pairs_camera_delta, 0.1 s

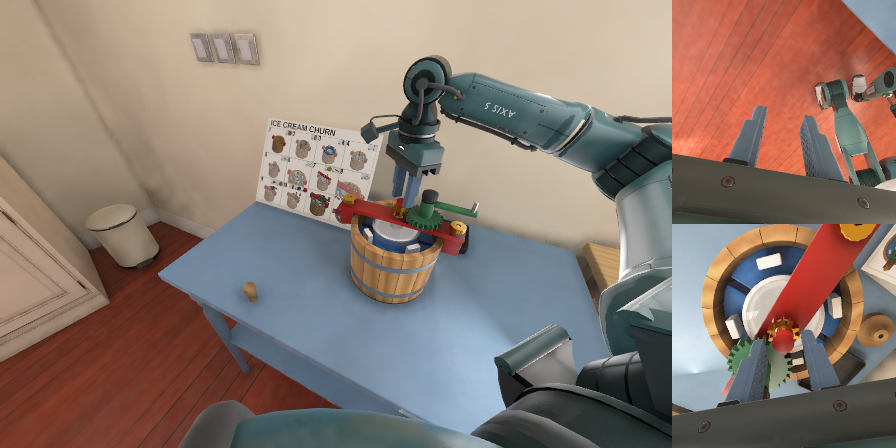R 139 -58 496, -1 78 63, -31 -60 74, 34. L -444 107 234, 0 78 63, 100 3 -4, 34. Base. Head -23 39. Camera 503, 0 -78 -63

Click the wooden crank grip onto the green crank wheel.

R: position x=-13 y=-14 z=-16 rotation rx=+0.1 ry=+0.0 rz=+0.0 | L: position x=+0 y=+0 z=+0 | base forward=+0 left=+0 turn_left=+0.0 | head pan=+0.1 tilt=+0.0
